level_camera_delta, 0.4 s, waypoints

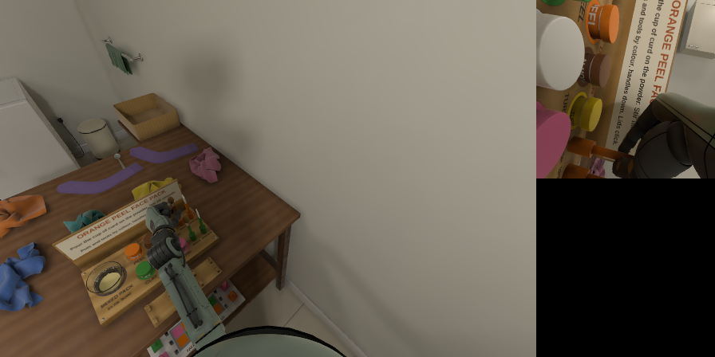R -350 704 547, 23 45 86, -95 -9 30, 0, tips 20 44 149, 22 70 150, 8 54 76, -13 51 67. Base. Head 0 44. Camera 814, 0 70 72, 100 0 0

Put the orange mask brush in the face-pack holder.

R500522500t503512497i502489496m500499501r500499501 B500500500
